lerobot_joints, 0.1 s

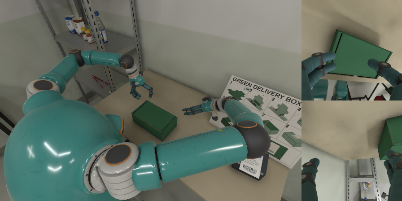R joints 93 64 -103 77 -14 40 0, 583 -165 911, 20 74 -64, -97 25 -1, 126, tips 0 -75 146, 12 74 146, -12 74 147. L joints 82 59 -64 113 -93 74 1, 445 93 942, 10 -29 -95, 32 -90 31, 60, tips 0 39 138, 12 -38 138, -12 -37 139. Torso joints 469. Base. Camera -22 -413 1573, 51 50 -70, 65 -76 -7
{"right_j1.pos": 92.7, "right_j2.pos": 64.0, "right_j3.pos": -103.3, "right_j4.pos": 77.5, "right_j5.pos": -14.1, "right_j6.pos": 39.6, "right_j7.pos": 0.3, "right_grip.pos": 100, "right_thumb_x.pos": 0.0, "right_thumb_y.pos": -74.9, "right_thumb_z.pos": 145.5, "right_index_x.pos": 11.5, "right_index_y.pos": 74.1, "right_index_z.pos": 146.4, "right_middle_x.pos": -11.5, "right_middle_y.pos": 74.1, "right_middle_z.pos": 146.6, "left_j1.pos": 81.7, "left_j2.pos": 58.9, "left_j3.pos": -63.6, "left_j4.pos": 113.4, "left_j5.pos": -93.1, "left_j6.pos": 73.8, "left_j7.pos": 0.8, "left_grip.pos": 47, "left_thumb_x.pos": 0.0, "left_thumb_y.pos": 39.2, "left_thumb_z.pos": 137.6, "left_index_x.pos": 11.5, "left_index_y.pos": -37.5, "left_index_z.pos": 138.5, "left_middle_x.pos": -11.5, "left_middle_y.pos": -37.4, "left_middle_z.pos": 138.9, "t1.pos": 469.4, "forward.pos": 0.0, "left.pos": 0.0, "turn_left.pos": 0.0}

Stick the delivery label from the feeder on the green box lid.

{"right_j1.pos": 92.6, "right_j2.pos": 64.1, "right_j3.pos": -103.2, "right_j4.pos": 77.3, "right_j5.pos": -14.0, "right_j6.pos": 39.8, "right_j7.pos": 0.1, "right_grip.pos": 100, "right_thumb_x.pos": 0.0, "right_thumb_y.pos": -74.9, "right_thumb_z.pos": 145.6, "right_index_x.pos": 11.5, "right_index_y.pos": 74.0, "right_index_z.pos": 146.4, "right_middle_x.pos": -11.5, "right_middle_y.pos": 74.0, "right_middle_z.pos": 146.7, "left_j1.pos": 81.9, "left_j2.pos": 58.6, "left_j3.pos": -63.7, "left_j4.pos": 113.4, "left_j5.pos": -93.1, "left_j6.pos": 73.9, "left_j7.pos": 1.0, "left_grip.pos": 48, "left_thumb_x.pos": 0.0, "left_thumb_y.pos": 39.2, "left_thumb_z.pos": 137.7, "left_index_x.pos": 11.5, "left_index_y.pos": -37.8, "left_index_z.pos": 138.5, "left_middle_x.pos": -11.5, "left_middle_y.pos": -37.7, "left_middle_z.pos": 139.0, "t1.pos": 469.4, "forward.pos": 0.0, "left.pos": -15.9, "turn_left.pos": -0.2}
